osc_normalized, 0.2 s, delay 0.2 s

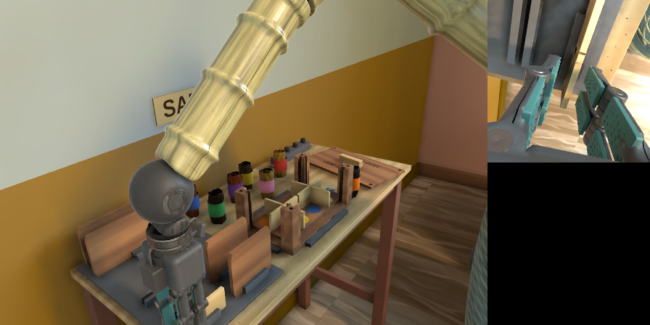R 526 295 44, 0 -1 -100, -100 -4 0, 30. Camera 125 539 507, 65 -65 -40, -73 -68 -6

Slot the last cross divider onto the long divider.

[-0.001, 0.001, 0.000, 0.000, 0.000, 0.001, 0.47]
